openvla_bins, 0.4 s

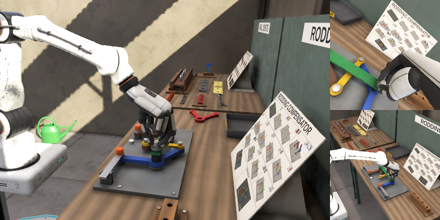R -30 99 898, -2 95 31, 98 8 -17, 9, tips 21 52 176, 35 80 178, 9 83 177, -14 58 82, -30 58 74. Base. Camera 1341, 2 -95 -31

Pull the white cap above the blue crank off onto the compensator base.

128 122 126 128 128 128 0 129 134 125 127 125 127 128 125 127 128 129 128 128 129 128 128 128 128
